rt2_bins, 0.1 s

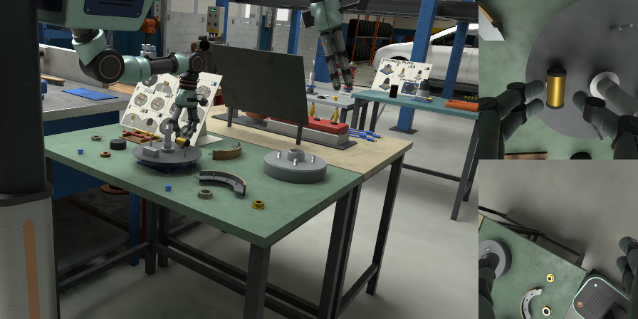R 434 -369 405, 42 -15 -90, -75 -61 -25, 126, tips 0 -75 146, 12 74 147, -12 74 147. L 522 268 99, -9 -1 -100, -98 -18 9, 31, tips 0 25 145, 12 -23 146, -12 -23 146. Base. Camera -362 -889 490, 67 67 -31, 72 -69 8

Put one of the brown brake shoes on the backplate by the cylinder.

0 128 128 128 128 128 128 0 128 128 128 128 128 128 128 128 128 131 127 134 131 127 121 201 128 125 128 128 131 128 128 131 128 128 128 128
